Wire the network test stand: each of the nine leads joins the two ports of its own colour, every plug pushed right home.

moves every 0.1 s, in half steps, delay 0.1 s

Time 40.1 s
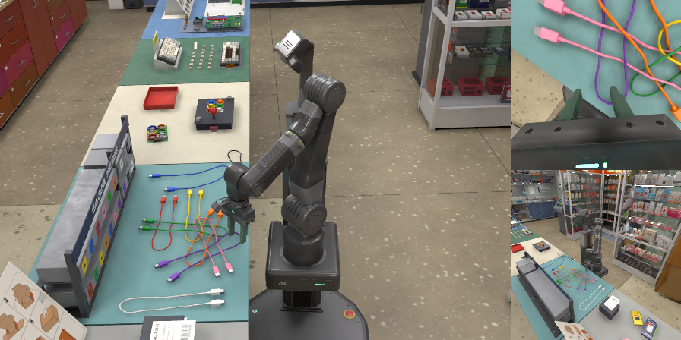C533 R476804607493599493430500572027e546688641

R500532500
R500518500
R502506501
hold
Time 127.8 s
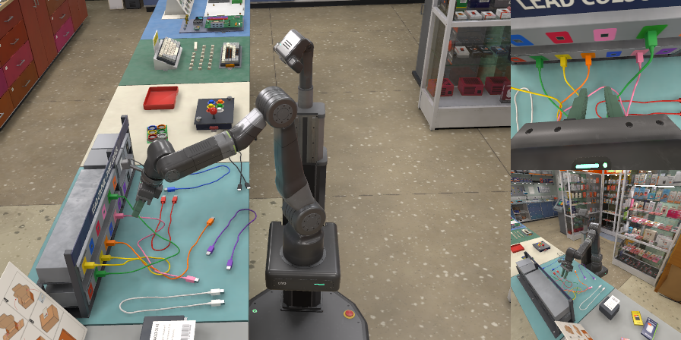C533 R398771609453588497495500600027e512689624

R530516604
R530516602502498501500
R530518602
R530518602
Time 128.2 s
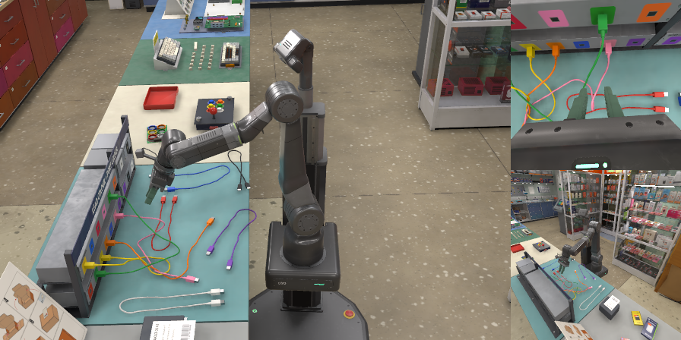C533 R404775631453588497493500600027e518688629

R532518605500500500500
R532516605500498500500
R530516602
R530516602502498501500
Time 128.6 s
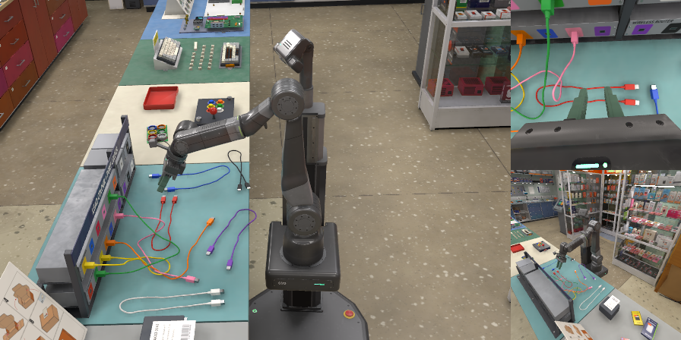C533 R411779654453588496492501600027e519688632

R530518602
R530518602
R528520602500498500500
R525526598
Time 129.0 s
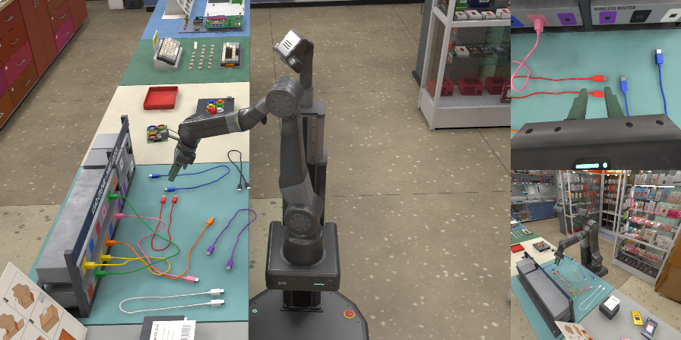C533 R417783676452588495491501600027e516688637

R512542581
R497556556502500501500
R487556527
R486542506
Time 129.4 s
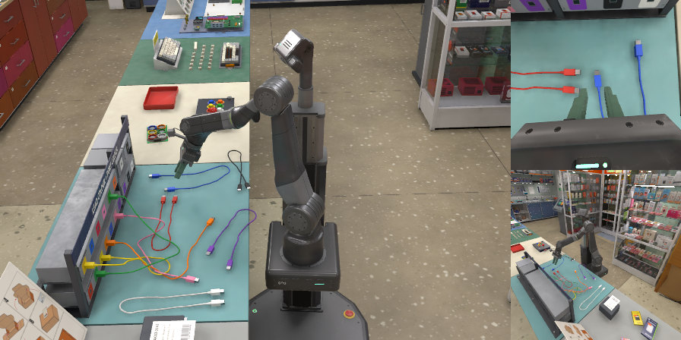C533 R416794689452588495490500600027e507691644

R492522498
R499506496
hold
hold
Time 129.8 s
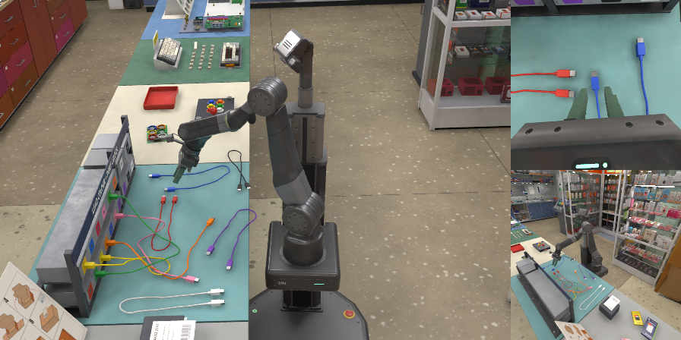C533 R415797689452588495490500600027e504692645

hold
hold
R501500496
R499500496
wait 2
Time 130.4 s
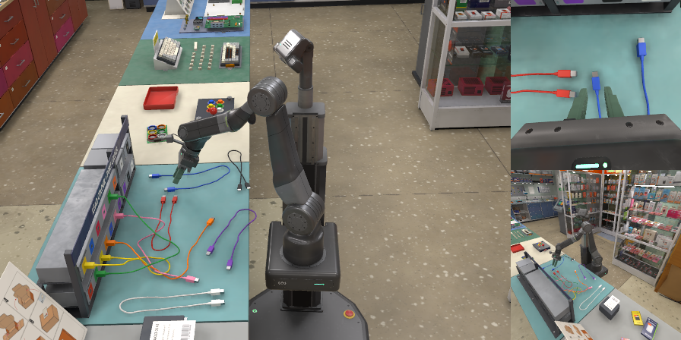C533 R415797688452588495490500600027e504692645

hold
R497506497499498508500
R492516498498496514500
R488526498498496518500
R484532497498498520500
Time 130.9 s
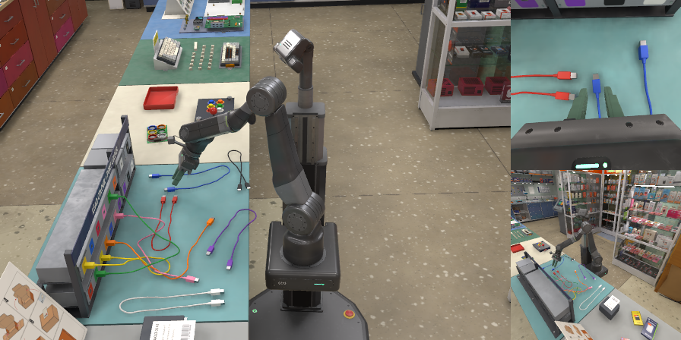C533 R413800688445583493488500599027e503692647

R484534497500498515500
R486532498500500506500
R492520498
hold
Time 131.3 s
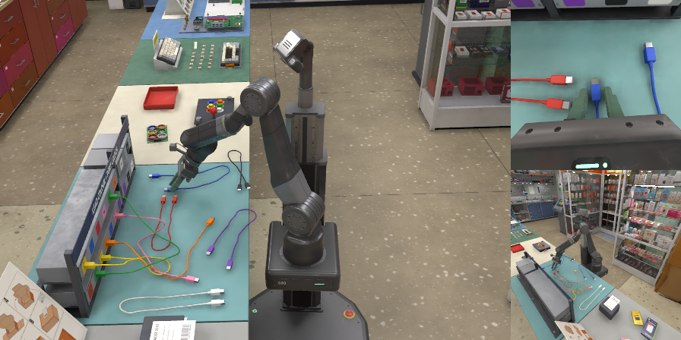C533 R410807688440579493488500599027e498694650

hold
hold
R501498498500500500472
hold
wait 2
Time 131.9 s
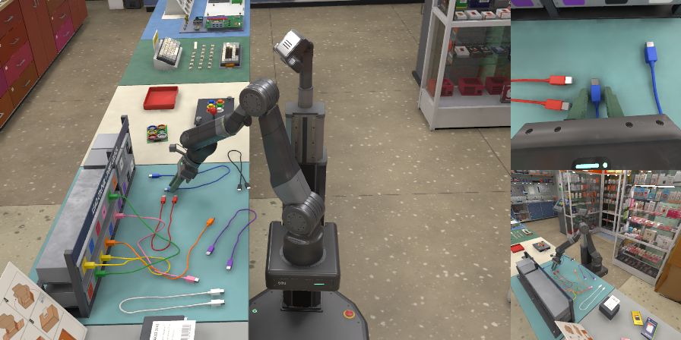C533 R410807688440579493488500599017e498694650

hold
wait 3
R511482499
R519462500
R529436501
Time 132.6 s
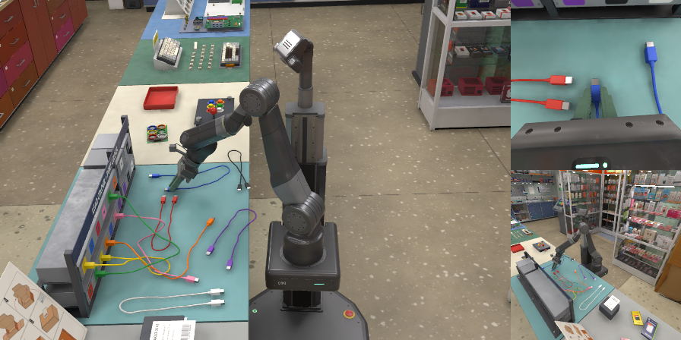C533 R411805688440580493488500599015e501693648

R534418498500502500500
R530410478
R518416451500502500500
R495436423501504498500
